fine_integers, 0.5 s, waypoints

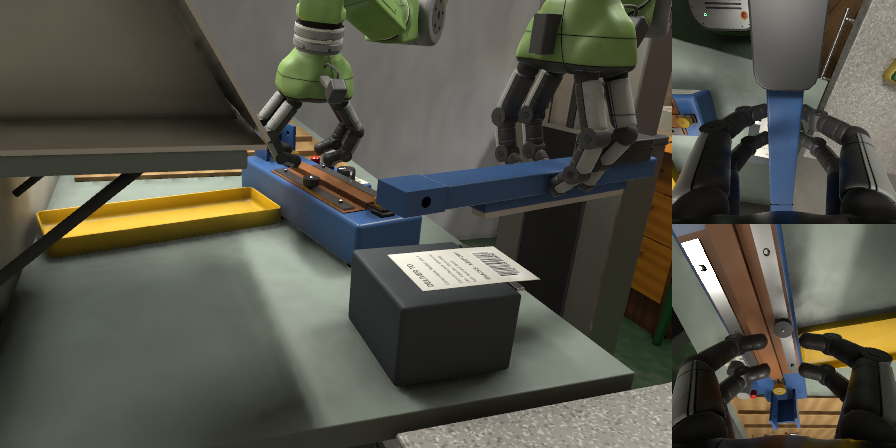R 552 65 95, -3 -17 -98, 98 -18 0, 30, tips 19 -23 130, 18 23 130, -18 24 130, -18 -23 131. L 483 396 160, 0 0 -100, 1 100 0, 29, tips 19 22 146, 18 -22 145, -18 -22 146, -18 22 146. Base. Camera 926 731 292, -50 -79 -35, -85 52 5
55222,6509,9521,23170,19396,-2059,3032,1881,-2338,13039,1842,2294,13045,-1842,2355,13048,-1842,-2338,13056,48284,39577,15981,117,31405,-30,2881,1861,2238,14590,1842,-2242,14546,-1842,-2249,14556,-1842,2238,14588,0,0,0

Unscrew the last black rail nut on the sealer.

55219,6415,7431,23183,19402,-1994,1802,1881,-1727,13093,1842,1719,13051,-1842,1780,13053,-1842,-1663,13061,48275,39558,16100,117,31402,-18,1424,1865,-1047,12988,1942,2438,11469,-1742,2328,11573,-1742,-2261,11891,5,-2,1
